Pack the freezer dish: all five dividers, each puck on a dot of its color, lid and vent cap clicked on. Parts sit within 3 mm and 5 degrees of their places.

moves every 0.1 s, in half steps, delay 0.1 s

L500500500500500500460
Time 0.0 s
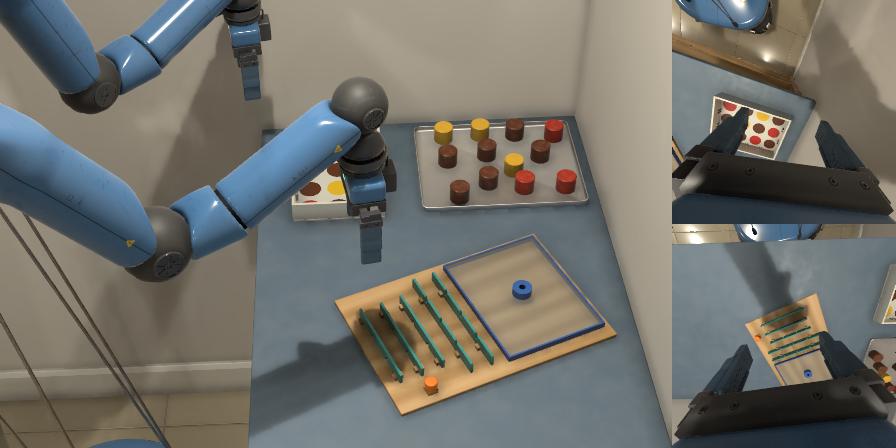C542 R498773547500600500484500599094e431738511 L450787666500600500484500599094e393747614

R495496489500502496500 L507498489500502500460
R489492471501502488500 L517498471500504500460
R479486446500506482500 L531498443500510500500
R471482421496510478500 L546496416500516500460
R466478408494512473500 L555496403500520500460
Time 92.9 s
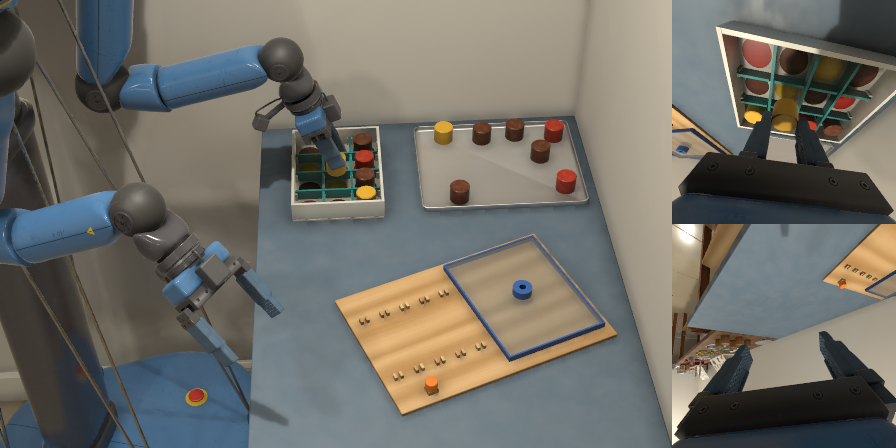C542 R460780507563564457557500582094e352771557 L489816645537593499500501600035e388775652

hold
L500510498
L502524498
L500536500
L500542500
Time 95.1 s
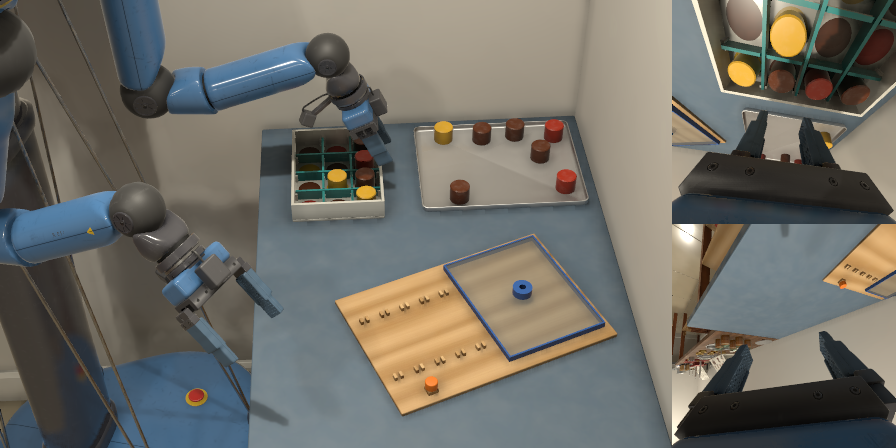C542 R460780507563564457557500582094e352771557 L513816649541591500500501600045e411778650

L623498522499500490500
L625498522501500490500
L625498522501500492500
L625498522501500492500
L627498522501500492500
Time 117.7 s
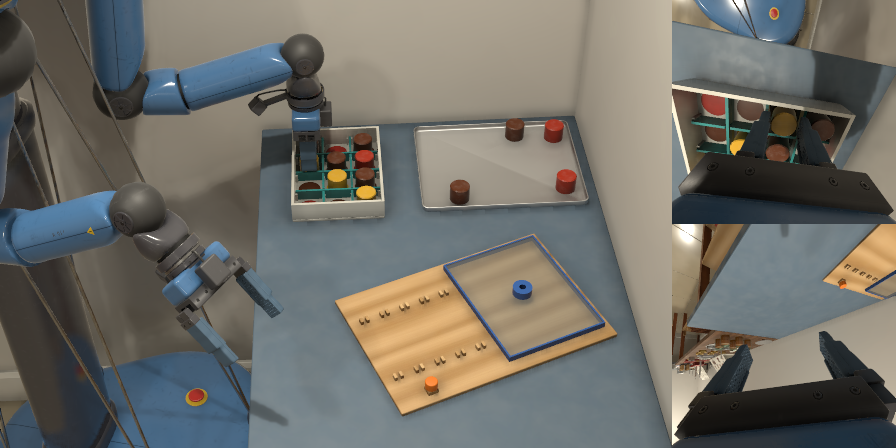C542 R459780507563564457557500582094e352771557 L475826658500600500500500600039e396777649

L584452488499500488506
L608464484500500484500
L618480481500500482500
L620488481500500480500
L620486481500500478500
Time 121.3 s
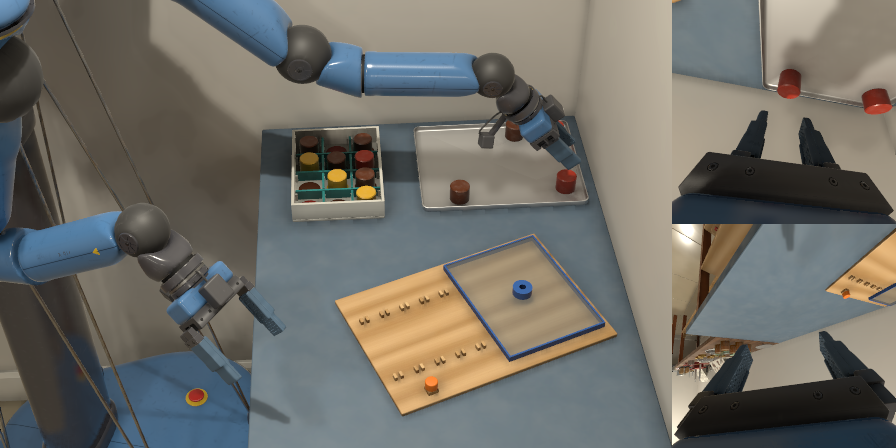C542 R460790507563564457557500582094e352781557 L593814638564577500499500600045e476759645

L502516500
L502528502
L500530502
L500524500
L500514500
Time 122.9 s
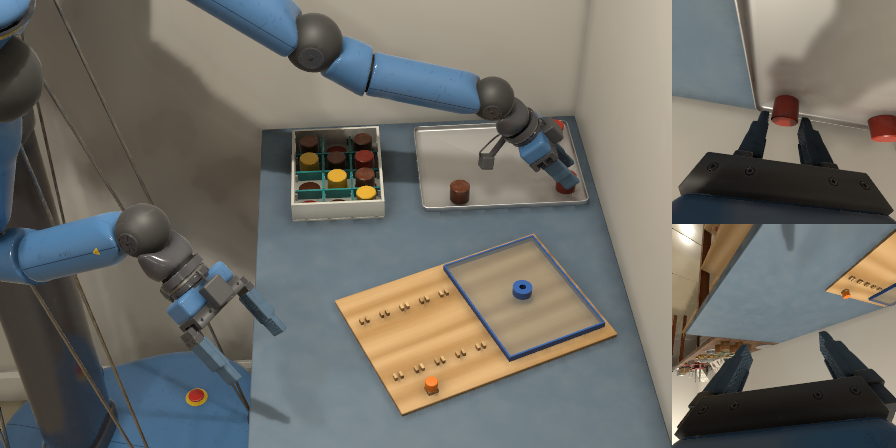C542 R460790507563564457557500582094e352781557 L593826639564577500499500600041e481753644

hold
L500500500500500500497
hold
L500498500500500500497
hold
L500496500
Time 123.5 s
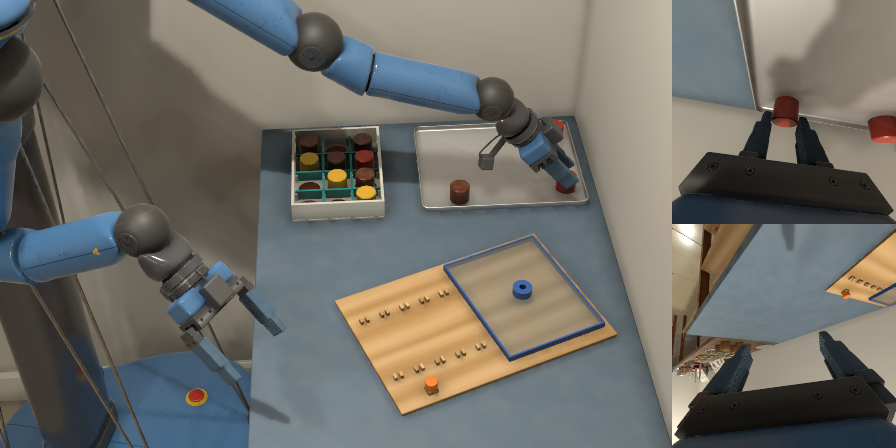C542 R460790507563564457557500582094e352781557 L593826639564577500499500600035e481753644

L500478500
L496456502
L482440504498492504500
L465430511495484508500
L440446518495478510500
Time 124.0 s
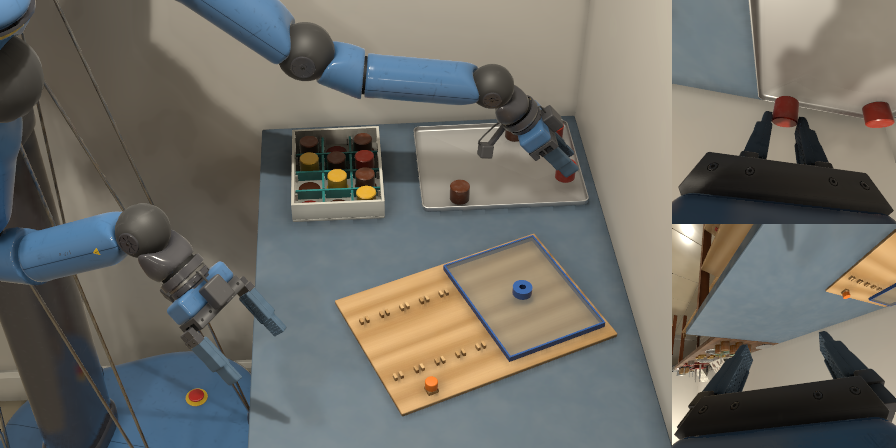C542 R460790507563564457557500582094e352781557 L592818639563577501497501600034e476759645

L415476526495470512500
L405496531495464514500
L405500531495462514500
L407502531495460512500
L409504530497458512500
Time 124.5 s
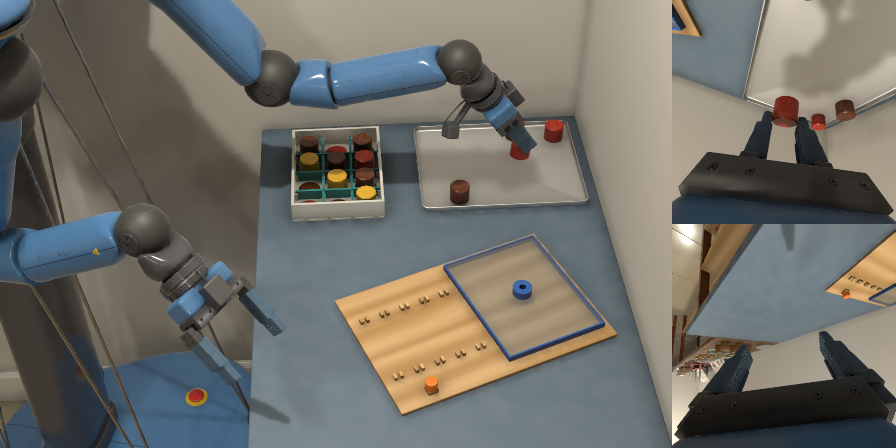C542 R460790507563564457557500582094e352781557 L570810646553584514469504595034e460772645

L411504530499456510500
L413502528501456508500
L415502528501456508500
L415502528503456506500
L415502528506456505500
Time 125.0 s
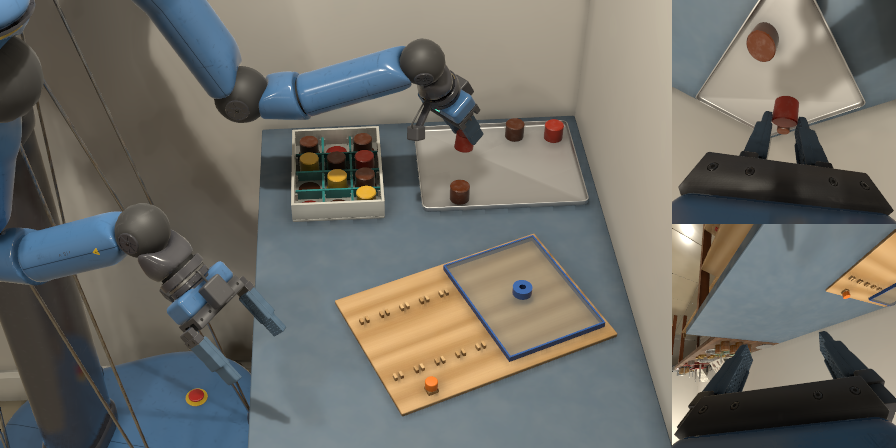C542 R460790507563564457557500582094e352781557 L546811654537588530434501575034e447779646

L413502530506456503500
L413500530508456501500
L411500528510456501500
L409500528510456499500
L409500530512458497500
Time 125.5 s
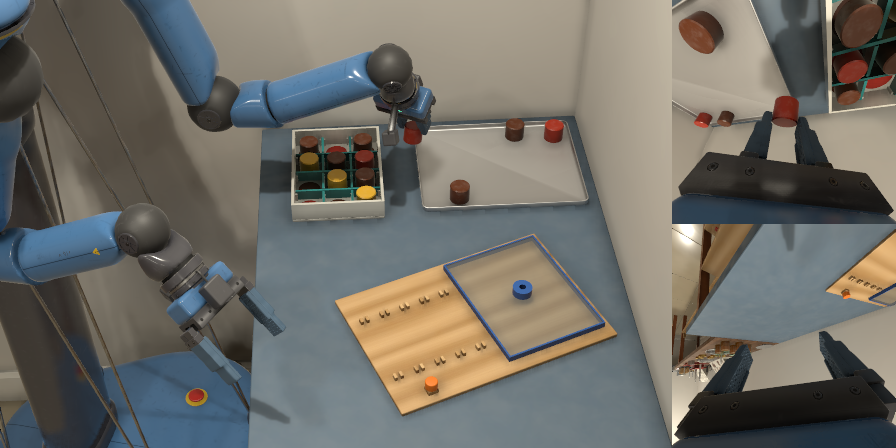C542 R460790507563564457557500582094e352781557 L522811662520586547410497543034e435784646

L405500531512462497500
L401500533513464495500
L405506529513468495500
L413514526513472495500
L442520519510480497500
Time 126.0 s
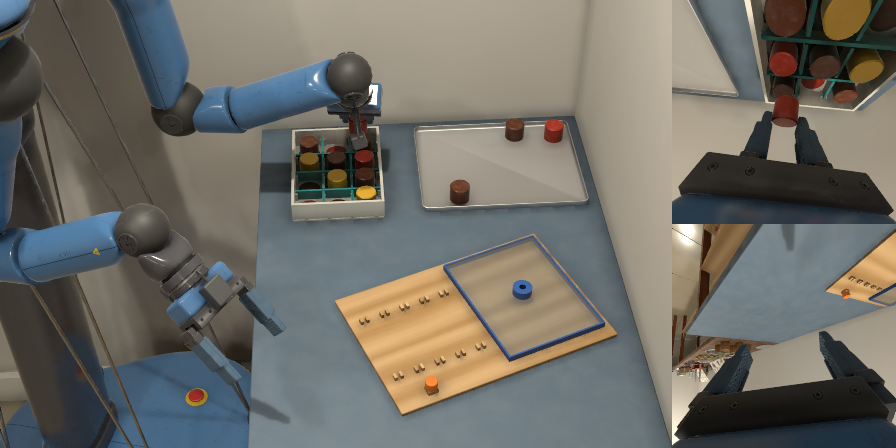C542 R460790507563564457557500582094e352781557 L496811670505580560400499509034e418787649

L471524509
L492518503502496500500
hold
hold
hold
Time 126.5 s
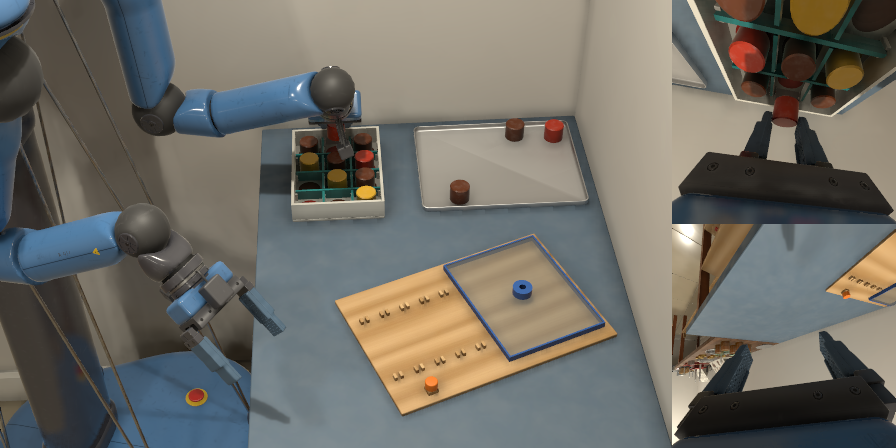C542 R460790507563564457557500582094e352781557 L488816673500577564400500499034e411787650

hold
L498510498
L498524496
L498536498
L498542500
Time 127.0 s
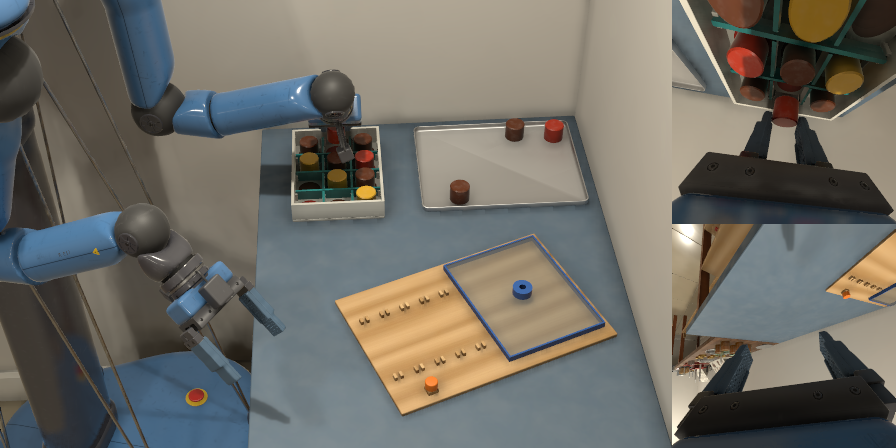C542 R460790507563564457557500582094e352781557 L488818672500577564400500499034e411787650

L498536500
L500522500500502500506
L500510500
L500502500500500500500
hold
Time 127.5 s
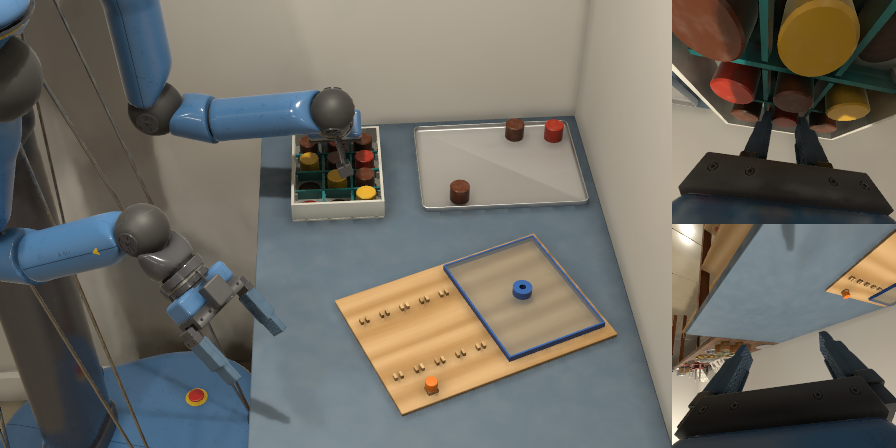C542 R460790507563564457557500582094e352781557 L487826672500576564400500500034e409787650

hold
hold
hold
hold
L502480500
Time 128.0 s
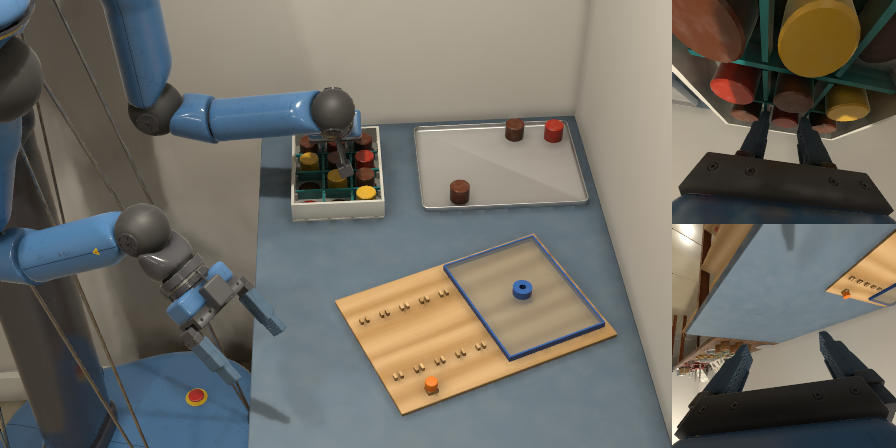C542 R460790507563564457557500582094e352781557 L487826672500577564400500500040e410787650

L508460499500502500500
L538454502496512502500
L570458505492522503505
L592474505490528503500
L600492505492532501500
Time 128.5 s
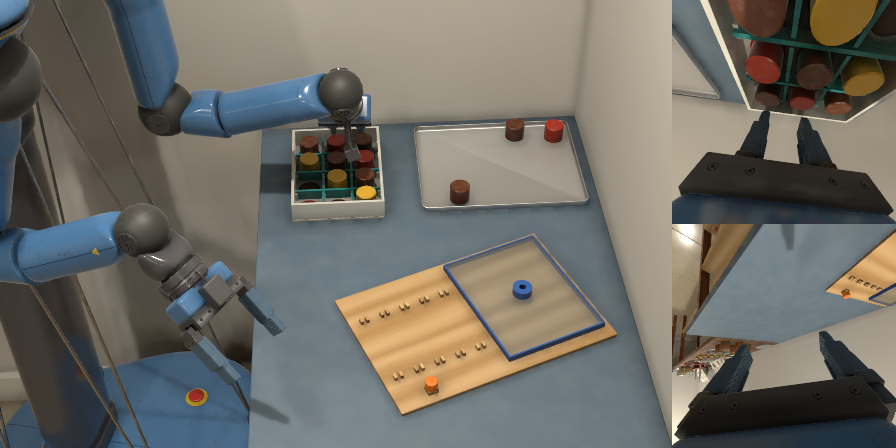C542 R459790507563564457557500582094e352781557 L496817672504579562400499509040e416787649

L600500505492534499500
L598500505492536499500
L596500503494538499500
L594500503496540498500
L592500503496540496500
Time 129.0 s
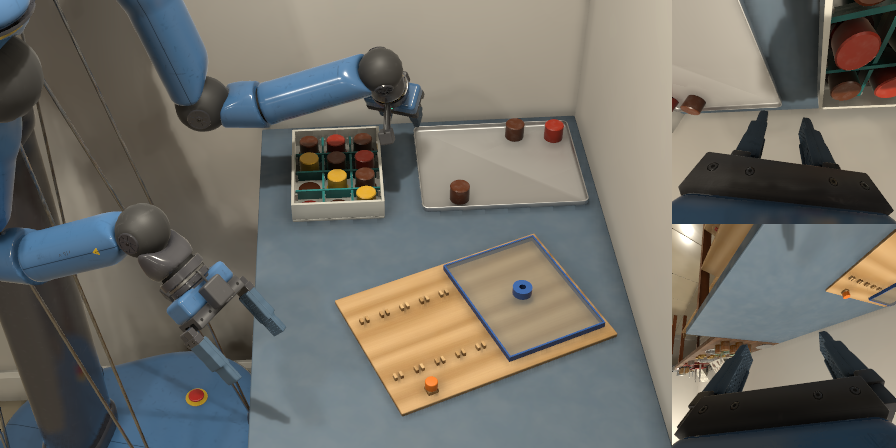C542 R460790507563564457557500582094e352781557 L523816674522583551408500540045e432784649

L590500502498540496500
L590500502500540496500
L590500502501540494500
L592500503503538492500
L592500503503538490500
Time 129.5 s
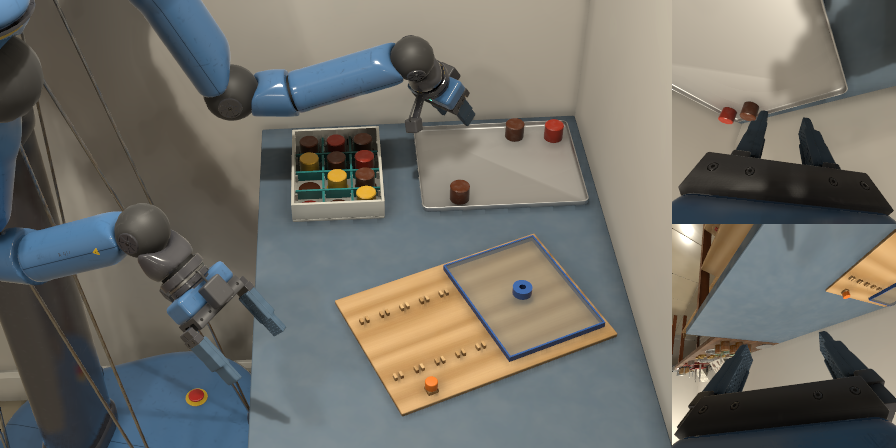C542 R460790507563564457557500582094e352781557 L548816675542582539429503571045e445780651

L594500503505538490500
L596498503507536491500
L600498503507534489500
L600500503507530489500
L594508503509526491500
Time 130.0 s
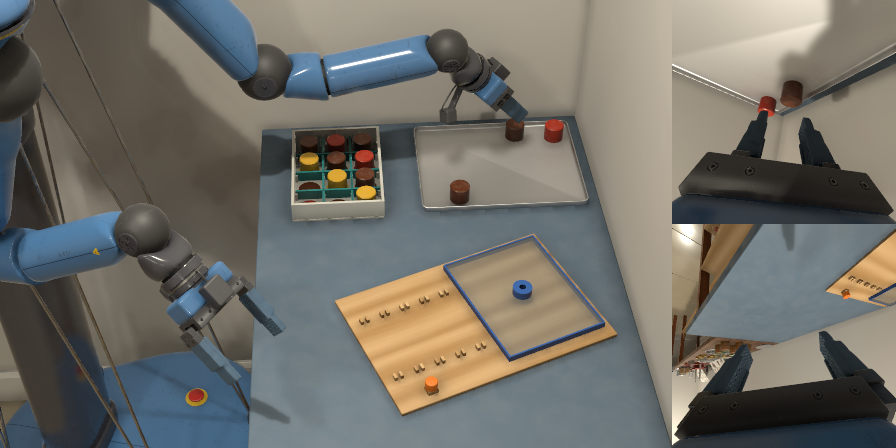C542 R460790507563564457557500582094e352781557 L575815676560576526457503590045e460772654

L582514504509522491500
L550520503505516494500
L520522500
L504516498500502498500
hold
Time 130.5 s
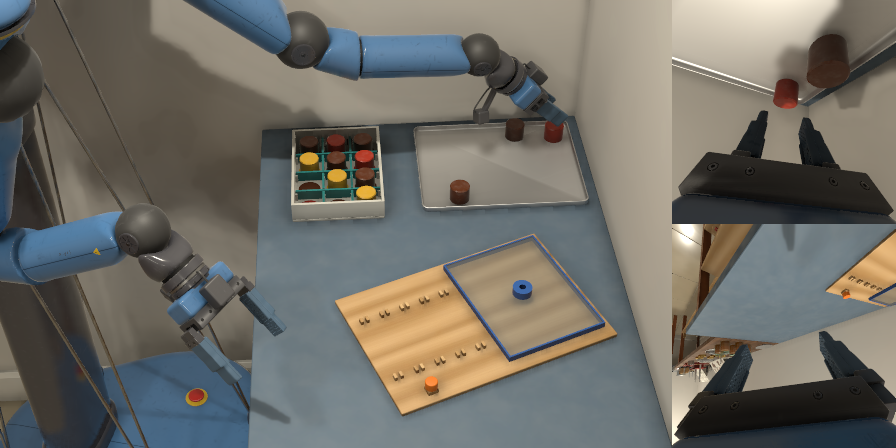C542 R460790507563564457557500582094e352781557 L593819676568571519473500596045e475759657

hold
hold
hold
L500516498
L500530498500500500497
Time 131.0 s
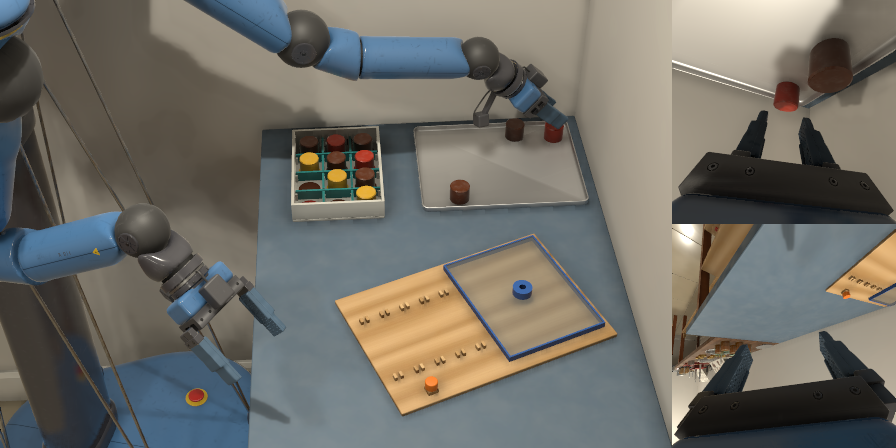C542 R460790507563564457557500582094e352781557 L593820676568571519474500596045e475759657

L500530498
L500524500
L500514500
L500504500498500500497
hold
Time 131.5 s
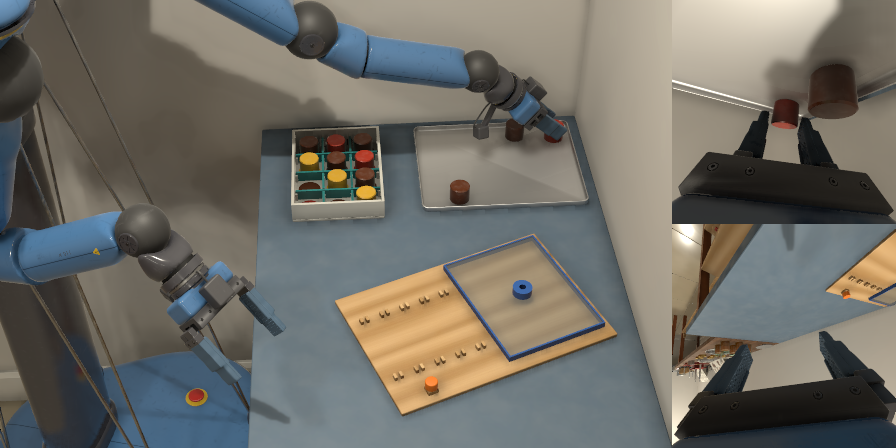C542 R460790507563564457557500582094e352781557 L593827676568571519474500596039e479755657

L500498500500500500497
hold
L500500500500500500497
hold
hold
L498480500
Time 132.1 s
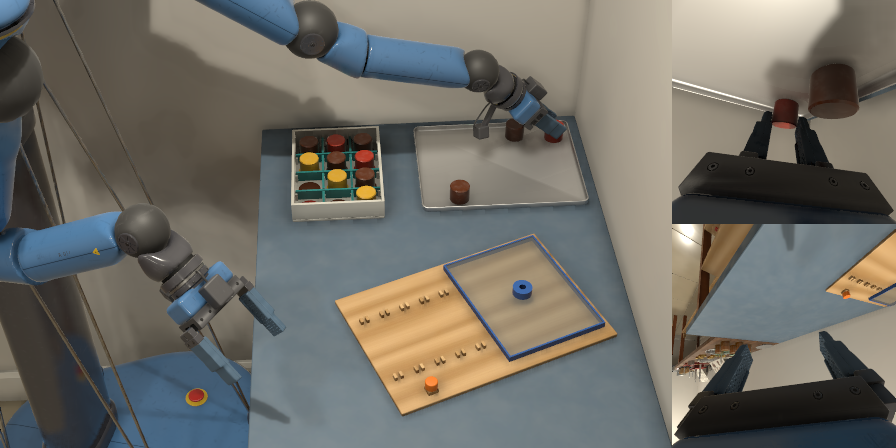C542 R460790507563564457557500582094e352781557 L593827676568571518474500596034e479755657

L498460500
L487442493
L475430486
R498500500 L454440472
L426466457
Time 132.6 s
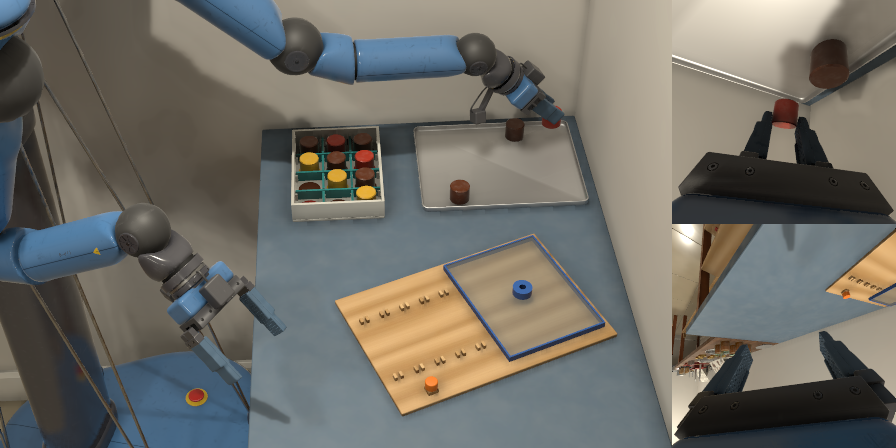C542 R460790507563564457557500582094e352781557 L590815674568571518474500596034e471764656

L407492445
L403504441
L413520448
L429542459
L454548474
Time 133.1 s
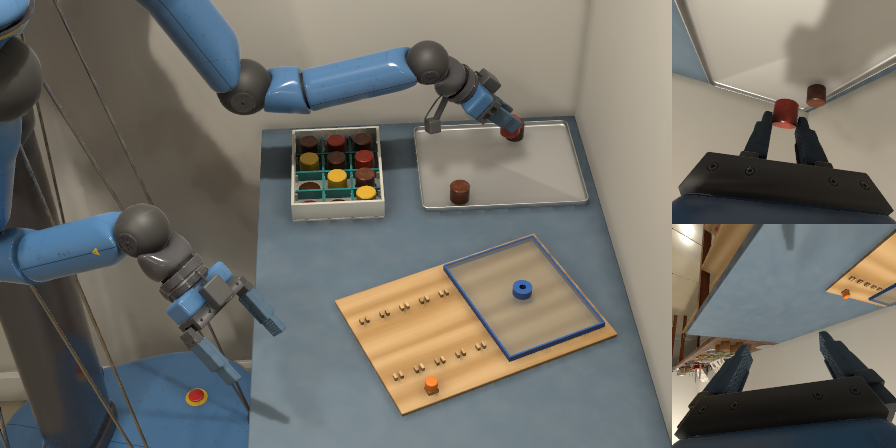C542 R459790507563564457557500582094e352781557 L567812661568571518474500596034e447779650

L481540488
L496528498
hold
hold
hold
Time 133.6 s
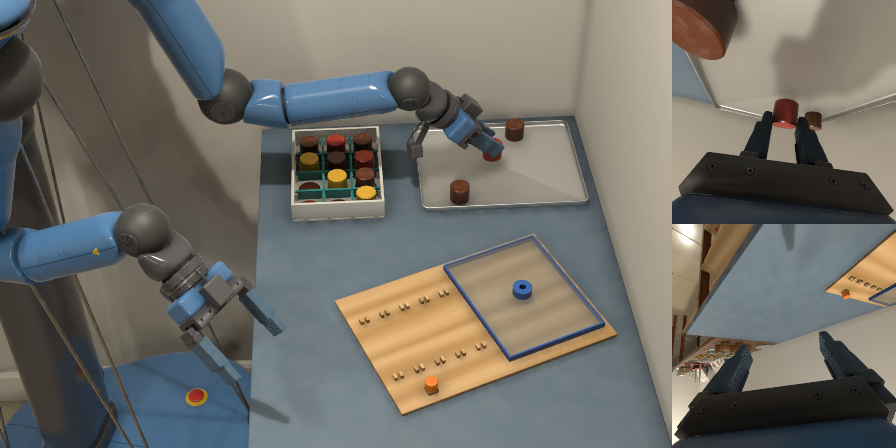C542 R460790507563564457557500582094e352781557 L561821657568571518474500596034e441782649

hold
hold
hold
L500512500
L498524500
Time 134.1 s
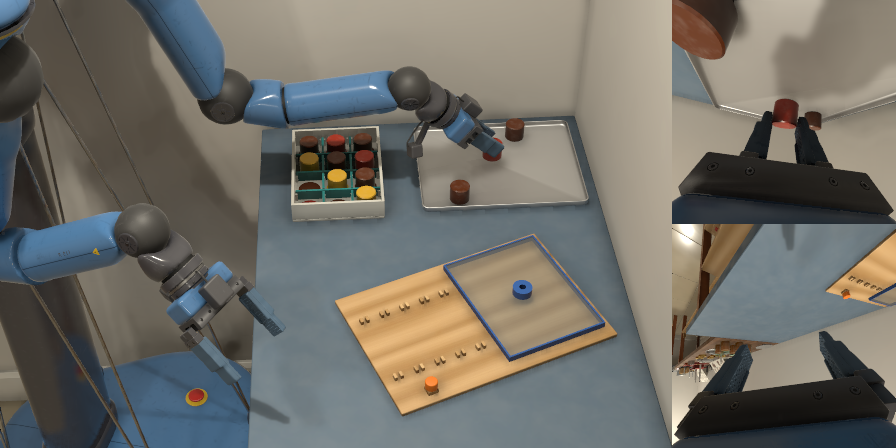C542 R460790507563564457557500582094e352781557 L561822657568571518474500596034e441782649

L498526500
L498522500500500500511
hold
hold
L500502500
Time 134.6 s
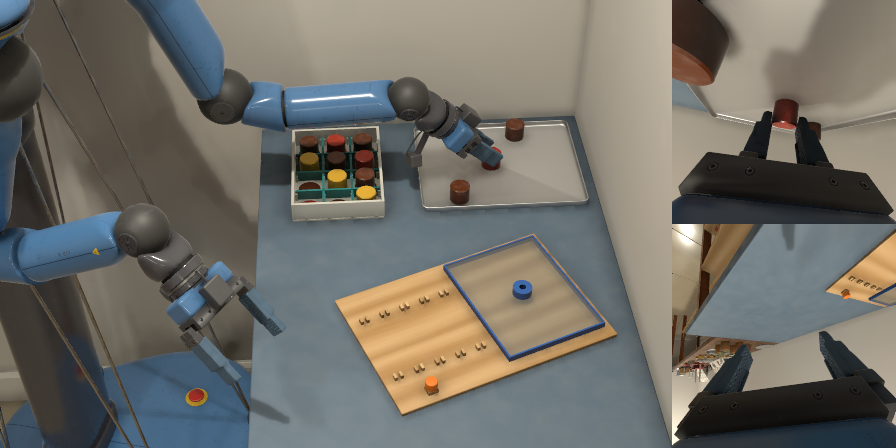C542 R459790507563564457557500582094e352781557 L561827657568571518474500596042e441782649

hold
hold
L500498500
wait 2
L500476500
L500454500500500504500
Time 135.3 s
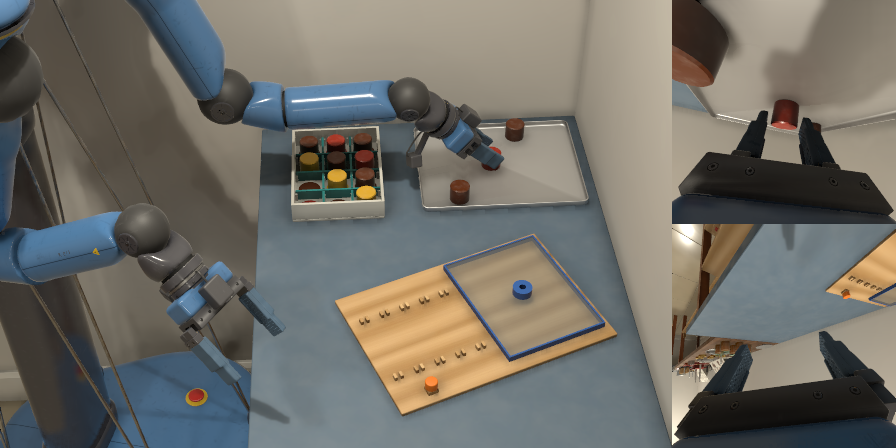C542 R460790507563564457557500582094e352781557 L561827657568571518474500596045e441782649

L502450500494500520500
L506460503491500535500
L506478501487500549500
L504496500485500557500
L504506500485500555500
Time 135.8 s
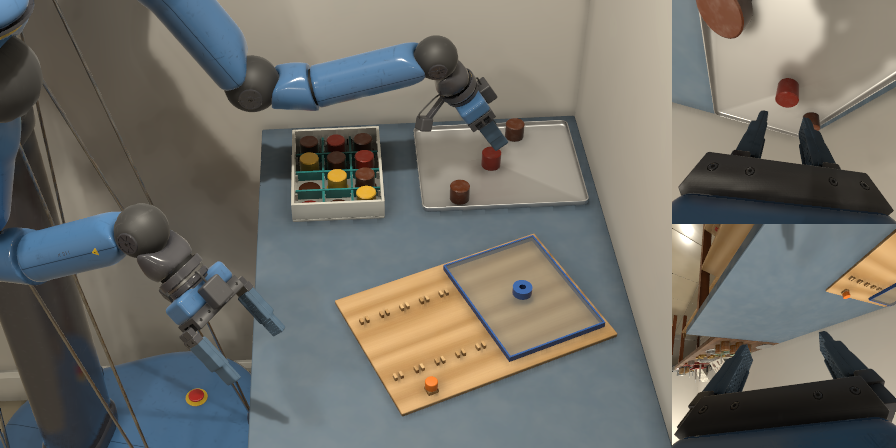C542 R459790507563564457557500582094e352781557 L561817657545589512474500596045e453776650

L504512500485500549500
L502518500491500531500
L502524502497500512500
L500518502
hold
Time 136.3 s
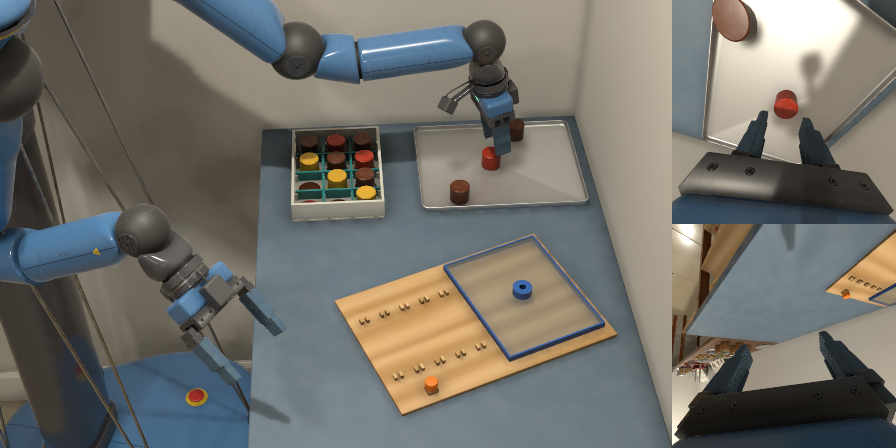C542 R460790507563564457557500582094e352781557 L562822658516599505474500596045e473762652

L500500500
hold
hold
hold
L500512500
L498522500500500500497
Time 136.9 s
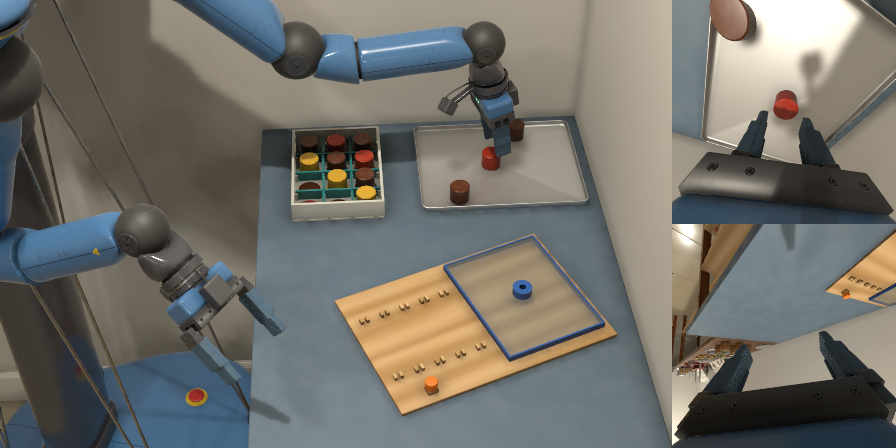C542 R460790507563564457557500582094e352781557 L563822658517599505474500596045e473762652

L500524500
L500520500
L500510500
L500502500500500500497
hold
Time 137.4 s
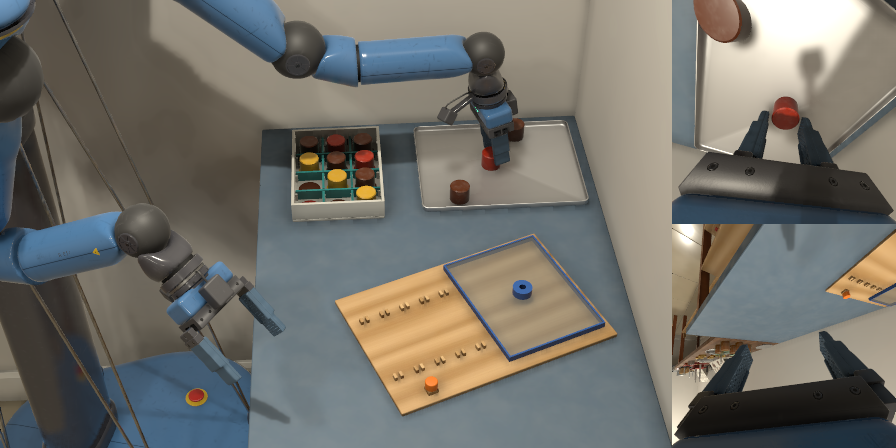C542 R460790507563564457557500582094e352781557 L562827658516599505474500596042e473762652

L500498500500500498497
hold
L500500500500500500497
hold
hold
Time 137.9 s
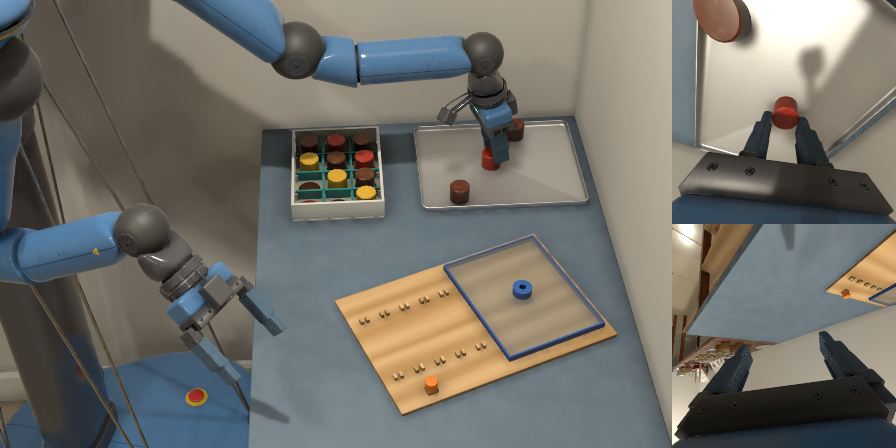C542 R459790507563564457557500582094e352781557 L562827658517598505474500596035e473762652

L500476500
L496450500
L472430493500494500500
L443424485500490500500
L412448474500486502500
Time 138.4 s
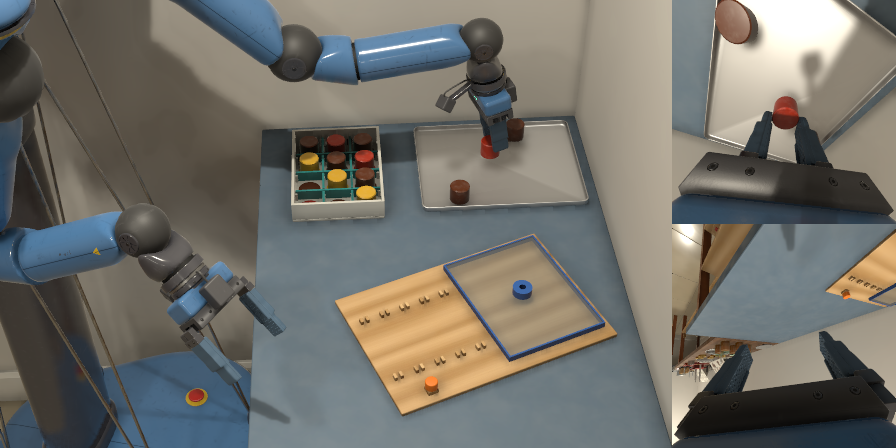C542 R460790507563564457557500582094e352781557 L560818657517598505472500596034e470764652

L391480468500482502500
L381498465500478502500
L379502465500478502500
L379502465500476502500
L379502467500476502500
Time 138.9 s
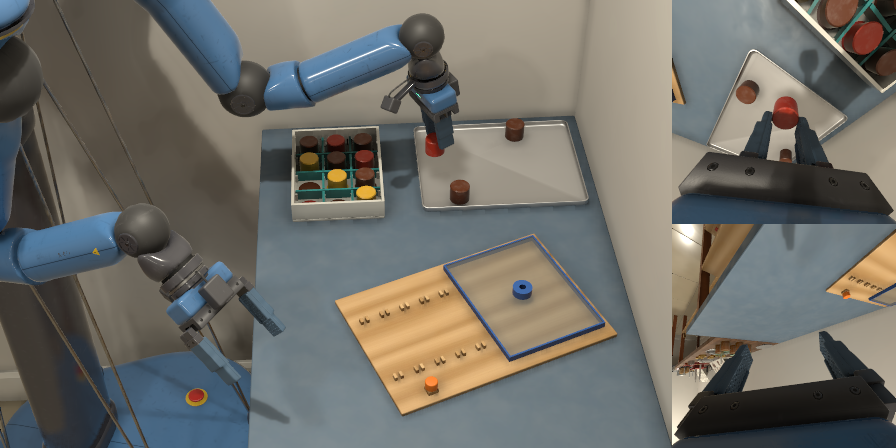C542 R459790507563564457557500582094e352781557 L532811649516598508456500590034e447779648

L379502467500476502500
L379502465500476500500
L379500465499478494500
L381502467497480492500
L387508467496482496500
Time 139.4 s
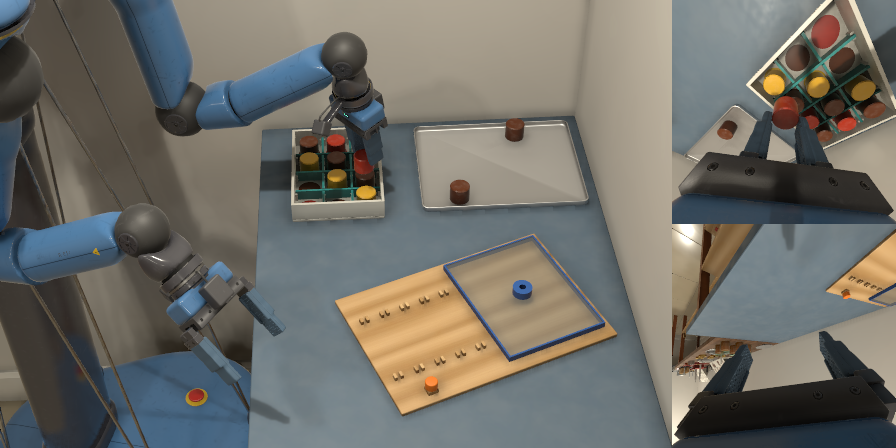C542 R460790507563564457557500582094e352781557 L499811640516598511438502578034e418787648

L400516471498486502500
L435524482501490508500
L469528491503494508500
L490520495501498506500
L496508498
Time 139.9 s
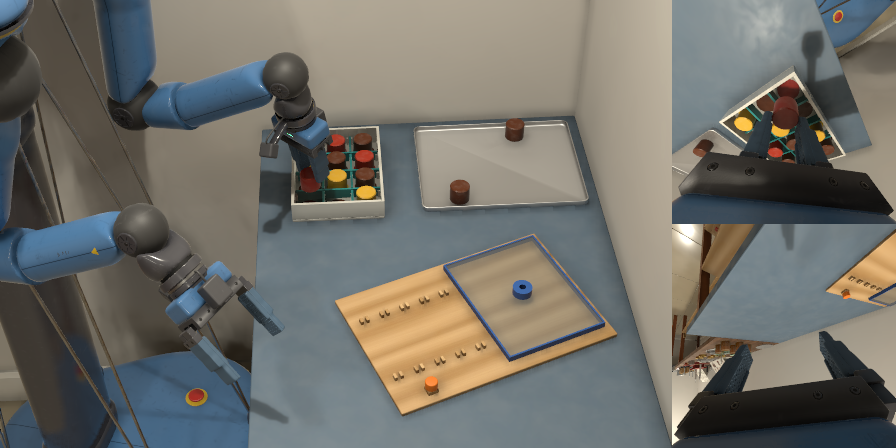C542 R459790507563564457557500582094e352781557 L477815634514598513429501570034e400787654

hold
hold
hold
hold
L502500500
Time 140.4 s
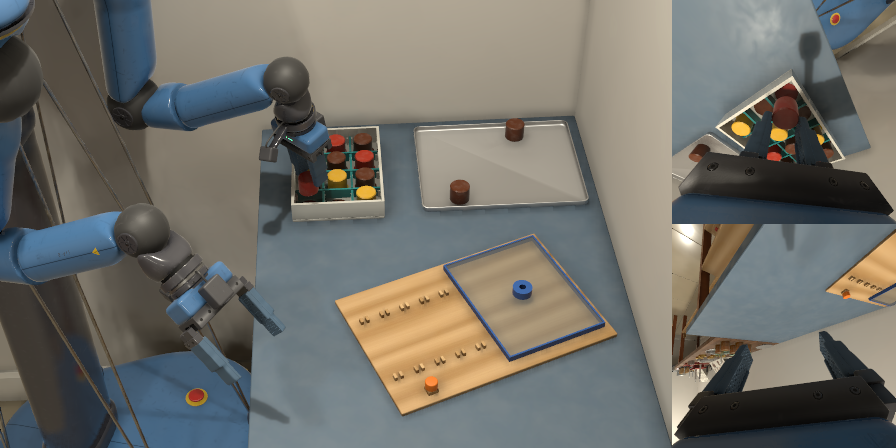C542 R459790507563564457557500582094e352781557 L477816634512598512429500570034e400787654

hold
L500502500
L498510500
L498522500
L500536500
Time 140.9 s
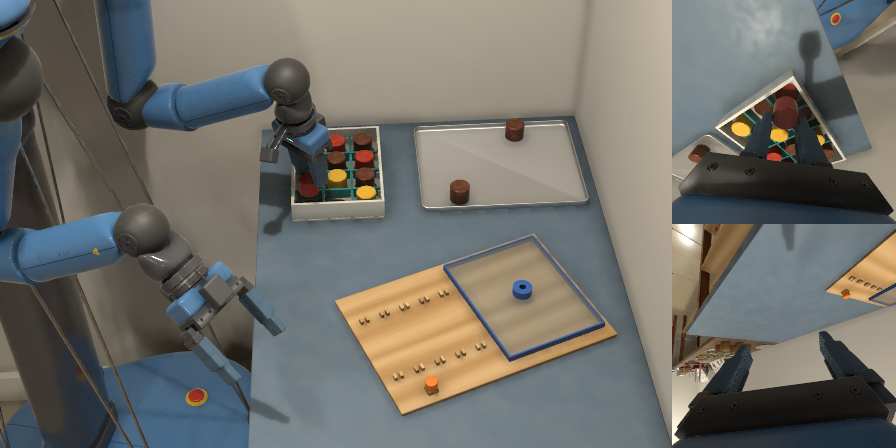C542 R459790507563564457557500582094e352781557 L477818634512598512429500570034e400787654

L500542500
L500536500
L500522500500500500506
L500510500
hold
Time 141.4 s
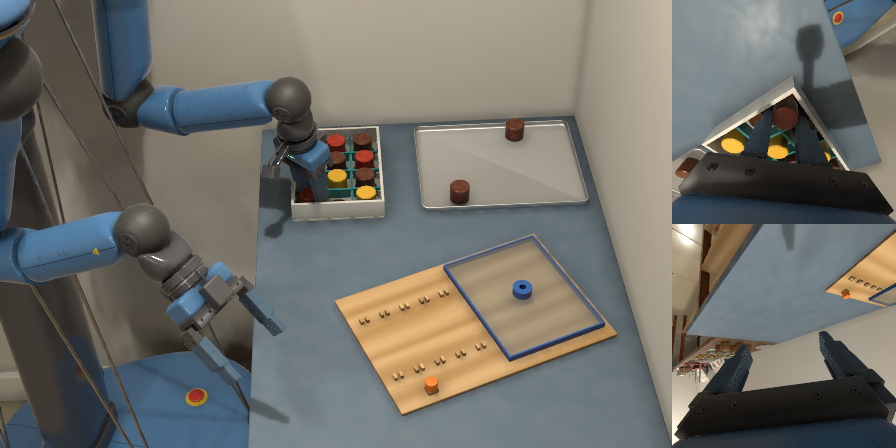C542 R460790507563564457557500582094e352781557 L477827634512598513429500570034e397786655

hold
hold
hold
hold
hold
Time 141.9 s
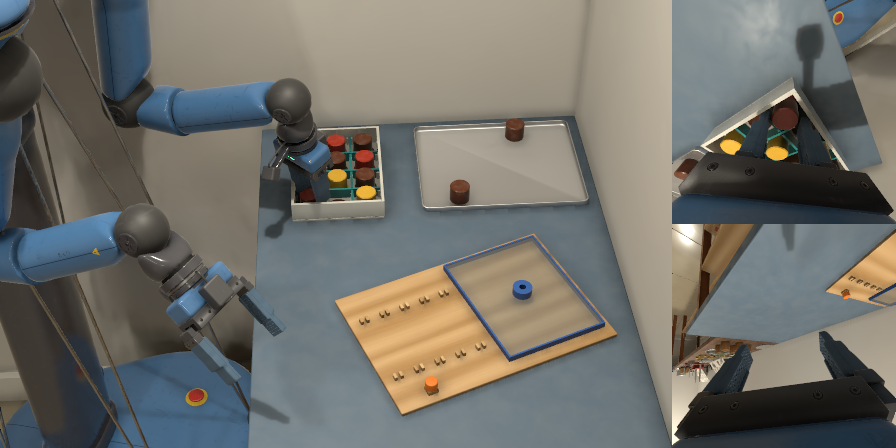C542 R459790507563564457557500582094e352781557 L477827634512598513429500570040e397786655

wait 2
L502476502
L512454505
L546452520500506498500
L585462538500512496505
L606478548502514496500
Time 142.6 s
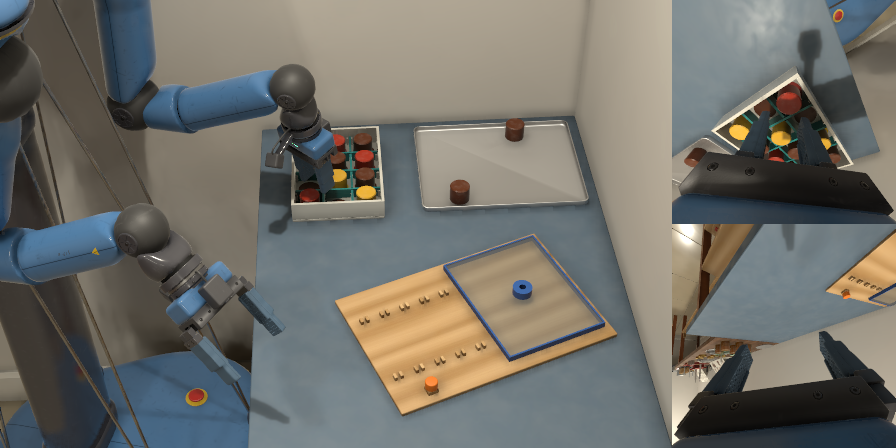C542 R459790507563564457557500582094e352781557 L481820636513598512430501572040e402787653

L612492551503516494500
L612498553503518492500
L612500553505520492500
L612498551505520492500
L612498551505520492500
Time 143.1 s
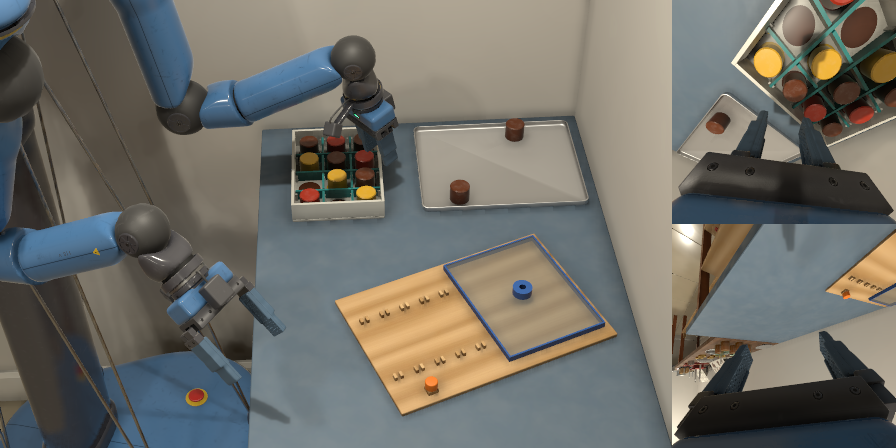C542 R460790507563564457557500582094e352781557 L511817650520597512443502582045e424786649

L614500551505520490500
L614500551505520490500
L612498551505520492500
L612498551505520492500
L614498551505518490500
